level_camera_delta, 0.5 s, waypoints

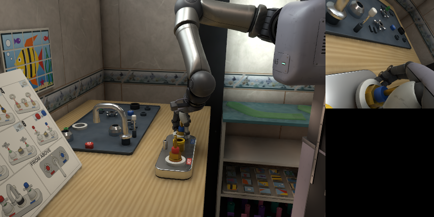R 61 349 885, 1 100 1, -38 0 93, 47, tips 12 9 104, 20 68 105, 5 69 105, -8 36 47. Base. Camera 396, 0 29 96, 100 -1 0

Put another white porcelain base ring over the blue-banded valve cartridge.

R500510500500500500485t501517498i499490499m500492498r500500500 B500500500
